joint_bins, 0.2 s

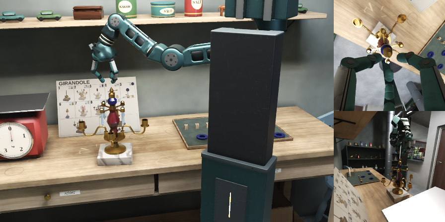R joints -105 72 55 10 -93 149, -75 605 375, 19 4 -98, 71 -70 11, 35, tips 0 -26 152, 22 13 152, -22 13 153. Torso joints 775. Base. Camera -1200 -398 761, 79 51 -34, 53 -85 -1

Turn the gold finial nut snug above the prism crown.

126 119 132 110 136 147 61 128 128 128 128 128 128 128 128 128 128 128 128 128
